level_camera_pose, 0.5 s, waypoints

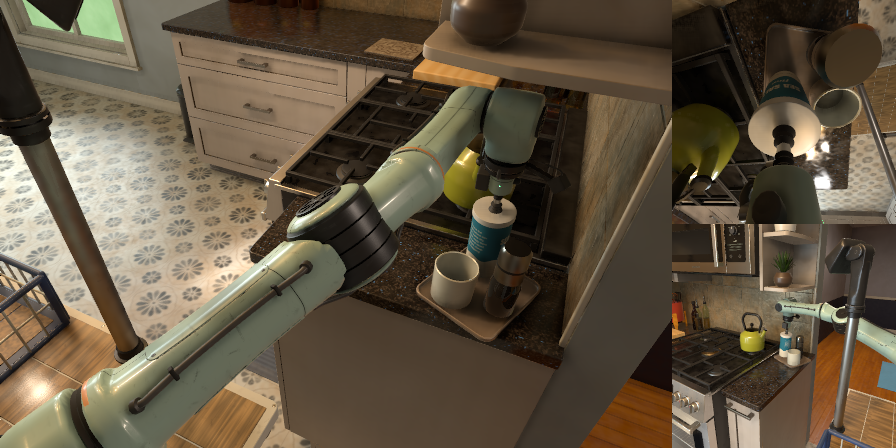R 294 523 673, 8 99 7, -42 9 -90, 0. Camera 691, 0 63 77, 100 0 0
R574631418508599507458509410000

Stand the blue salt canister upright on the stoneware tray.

R574631417507600506458509410000
